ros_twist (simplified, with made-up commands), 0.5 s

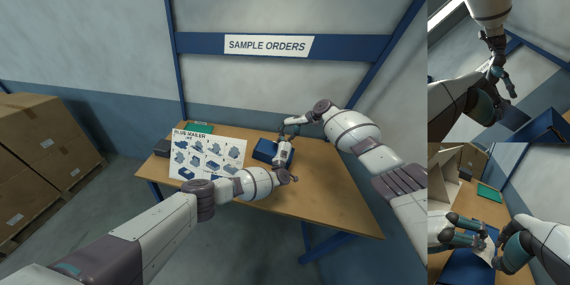R 863 -415 174, 0 1 -100, 64 76 1, 24, tips 21 36 153, 30 80 154, 6 80 154. L 820 -373 154, 92 -15 -35, -33 18 -93, 0, tips 21 -48 153, 30 -64 155, 6 -65 153. Base. Head 3 40. Camera 131 4 726, 76 4 -64, 5 -100 0

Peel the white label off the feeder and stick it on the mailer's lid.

right_twist: {linear: {x: 0.015, y: 0.021, z: -0.095}, angular: {x: 0.00, y: 0.00, z: 0.00}}
right_gripper: {position: 0.024}
right_thumb: {thumb_x: 0.000, thumb_y: 0.000, thumb_z: 0.000}
right_index: {index_x: 0.000, index_y: 0.000, index_z: 0.000}
right_middle: {middle_x: 0.000, middle_y: 0.000, middle_z: 0.000}
left_twist: {linear: {x: -0.018, y: 0.010, z: -0.056}, angular: {x: 0.02, y: 0.06, z: 0.00}}
left_gripper: {position: 0.000}
left_thumb: {thumb_x: 0.000, thumb_y: 0.000, thumb_z: 0.000}
left_index: {index_x: 0.000, index_y: 0.000, index_z: 0.000}
left_middle: {middle_x: 0.000, middle_y: 0.000, middle_z: 0.000}
cmd_vel: {linear: {x: 0.000, y: 0.000}, angular: {z: 0.000}}
head: {pan: 0.00, tilt: 0.00}
